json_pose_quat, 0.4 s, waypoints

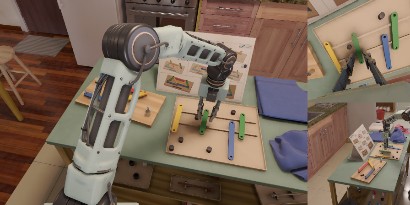R 447 -359 72, 0 1 -100, -32 -95 -1, 34. Base. Camera -128 -148 748, 69 0 -72, 0 -100 0
{"arm": {"position": [0.447, -0.359, 0.072], "rotation": [0.003, -0.987, 0.162, -0.001], "gripper": 0.034}, "base": [0.000, 0.000, 0.000]}

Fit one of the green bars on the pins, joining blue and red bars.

{"arm": {"position": [0.447, -0.359, 0.038], "rotation": [0.001, -0.987, 0.163, -0.001]}}
